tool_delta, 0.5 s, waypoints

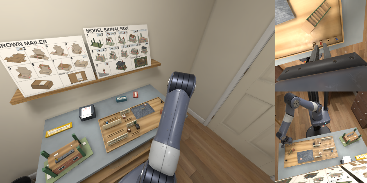R 269 681 573, 0 100 0, 88 0 47, 17. Base. Camera 755, 0 62 79, 100 0 0

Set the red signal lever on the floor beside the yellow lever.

R501499538 B500500500
